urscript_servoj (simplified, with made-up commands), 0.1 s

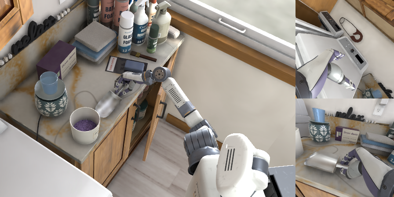R joints -27 32 73 88 81 -64 -15, 273 -710 28, 52 22 -82, 71 -65 27, 10, tips 15 34 124, 24 58 126, 7 60 125, -10 40 60, -21 40 55. L joints 46 16 -31 140 21 -87 115, 483 -6 353, 35 -91 -19, -93 -37 5, 96, tips 15 12 123, 21 -106 124, 4 -106 125, -13 -107 122, -28 -104 102. Torso joints 660. Base. Camera 479 359 1387, -19 -59 -79, -98 16 12
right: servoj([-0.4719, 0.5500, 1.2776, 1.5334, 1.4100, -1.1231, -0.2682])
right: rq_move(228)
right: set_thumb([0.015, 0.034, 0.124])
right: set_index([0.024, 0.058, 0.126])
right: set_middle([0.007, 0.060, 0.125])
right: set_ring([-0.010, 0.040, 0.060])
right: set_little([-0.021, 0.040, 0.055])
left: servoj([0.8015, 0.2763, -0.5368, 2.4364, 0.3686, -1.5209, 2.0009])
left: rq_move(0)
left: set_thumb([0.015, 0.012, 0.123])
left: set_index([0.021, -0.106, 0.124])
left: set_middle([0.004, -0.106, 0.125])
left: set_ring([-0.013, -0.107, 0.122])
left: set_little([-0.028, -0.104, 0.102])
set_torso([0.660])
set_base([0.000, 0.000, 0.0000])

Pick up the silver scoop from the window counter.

right: servoj([-0.4749, 0.5549, 1.2783, 1.5412, 1.4033, -1.1226, -0.2609])
right: rq_move(255)
right: set_thumb([0.017, 0.054, 0.117])
right: set_index([0.022, 0.047, 0.122])
right: set_middle([0.006, 0.052, 0.121])
right: set_ring([-0.010, 0.040, 0.058])
right: set_little([-0.021, 0.041, 0.053])
set_base([0.000, 0.000, -0.0003])
